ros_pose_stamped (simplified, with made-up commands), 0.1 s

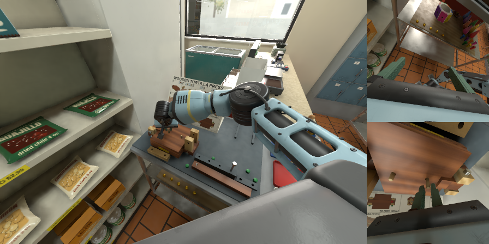R 631 -85 935, 43 -12 -90, 26 97 0, 15. L 188 209 778, 47 -57 -67, -63 -75 20, 110. Base. Head -17 41. Camera 130 -24 1421, 72 -21 -66, -28 -96 0
right_pose: {position: {x: 0.6310, y: -0.0846, z: 0.9345}, orientation: {x: 0.128, y: 0.965, z: -0.030, w: 0.225}}
right_gripper: {position: 0.0153}
left_pose: {position: {x: 0.1880, y: 0.2093, z: 0.7780}, orientation: {x: 0.871, y: -0.276, z: 0.340, w: 0.221}}
left_gripper: {position: 0.1100}
base: {forward: 0.0000, left: 0.0000, turn_left: 0.000}
head: {pan: -0.288, tilt: 0.722}

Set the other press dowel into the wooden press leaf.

right_pose: {position: {x: 0.6338, y: -0.0852, z: 0.9380}, orientation: {x: 0.130, y: 0.982, z: -0.018, w: 0.135}}
left_pose: {position: {x: 0.1880, y: 0.2092, z: 0.7778}, orientation: {x: 0.871, y: -0.276, z: 0.340, w: 0.221}}
base: {forward: -0.0001, left: 0.0001, turn_left: 0.000}
